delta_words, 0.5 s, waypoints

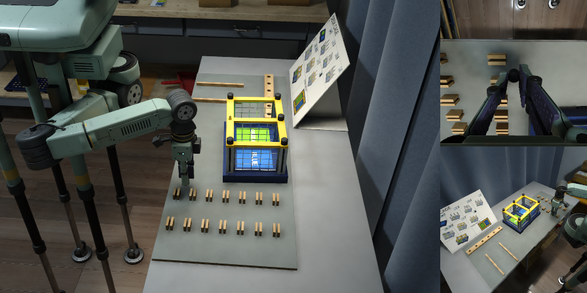R -100 885 969, 0 100 0, 8 0 100, 18. Base. Camera 1767, 0 62 78, 100 0 0

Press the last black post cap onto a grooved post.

R right 5 up 31 away 6 cw 1 close 10
